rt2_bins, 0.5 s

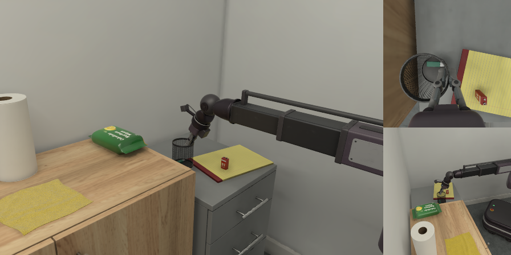R 632 640 118, 32 34 -89, 73 -68 0, 5. Camera -459 676 601, 93 -4 -36, -3 -100 3

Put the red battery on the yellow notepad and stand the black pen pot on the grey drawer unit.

0 128 127 104 128 128 128 255
